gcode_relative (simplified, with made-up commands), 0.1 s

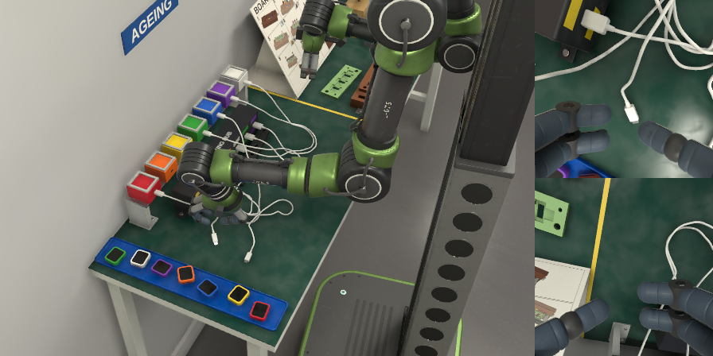R 337 -290 157, 8 1 -100, -15 99 0, 22, tips 0 -20 130, 12 19 131, -12 19 131. L 440 207 64, 27 -16 -95, -96 -15 -24, 20, tips 0 20 129, 12 -18 131, -12 -18 131. Base. Camera 36 1174 1292, 19 -67 -72, -96 -27 0

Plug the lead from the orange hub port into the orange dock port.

T1 G91 G1 X0.0 Y0.0 Z0.0 A0.0 B0.0 C0.0 S21.6
T2 G91 G1 X-0.8 Y3.0 Z-9.2 A-4.4 B2.7 C4.3 S20.4
